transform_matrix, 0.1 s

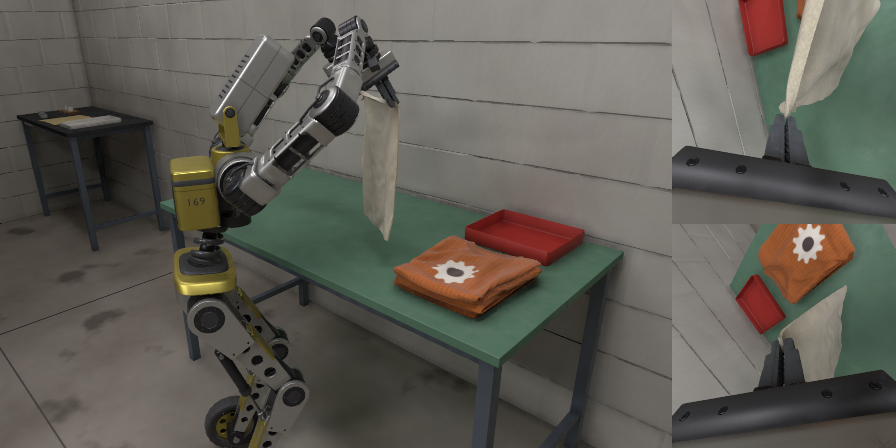R 466 -126 1302, 53 0 -85, -85 0 -53, 4. L 464 136 1302, 53 0 -85, -85 0 -53, 2. Base. Camera -93 -1426 1506, 27 89 -36, 95 -30 -2
right matrix: 0.002 -0.851 0.525 0.466 -1.000 -0.003 -0.001 -0.126 0.003 -0.525 -0.851 1.302; gripper: 0.004
left matrix: 0.001 -0.846 0.533 0.464 -1.000 -0.002 -0.001 0.136 0.002 -0.533 -0.846 1.302; gripper: 0.002
base: 0.000 0.000 0.000

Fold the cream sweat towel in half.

right matrix: 0.005 -0.850 0.527 0.466 -1.000 -0.006 0.000 -0.126 0.003 -0.527 -0.850 1.302; gripper: 0.000
left matrix: 0.004 -0.846 0.533 0.464 -1.000 -0.004 0.001 0.136 0.001 -0.533 -0.846 1.302; gripper: 0.000
base: 0.000 0.000 0.115
